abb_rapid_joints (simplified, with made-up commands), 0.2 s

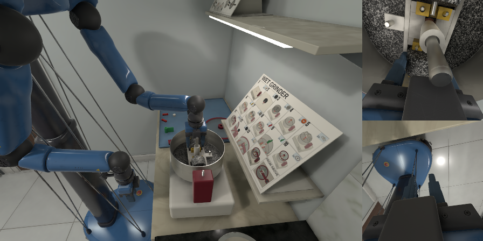R joints 0 -36 116 0 -80 0, 204 -216 74, -1 0 -100, 0 -100 0, 26. L joints -32 24 76 0 -100 -60, 504 -44 184, 0 1 -100, -100 3 0, 59. Torso joints 822. Base. Camera 409 -621 758, 4 80 -59, 100 -8 -4
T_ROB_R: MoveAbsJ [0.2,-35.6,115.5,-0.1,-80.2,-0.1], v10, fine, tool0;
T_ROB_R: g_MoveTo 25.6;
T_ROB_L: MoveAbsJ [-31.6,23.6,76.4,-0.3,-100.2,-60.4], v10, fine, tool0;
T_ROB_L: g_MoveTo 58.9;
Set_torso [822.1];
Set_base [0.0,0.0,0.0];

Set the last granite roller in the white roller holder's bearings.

T_ROB_R: MoveAbsJ [0.3,-35.5,115.5,-0.1,-80.3,-0.2], v10, fine, tool0;
T_ROB_L: MoveAbsJ [-31.6,23.7,76.0,-0.3,-99.9,-60.4], v10, fine, tool0;
T_ROB_L: g_MoveTo 73.9;
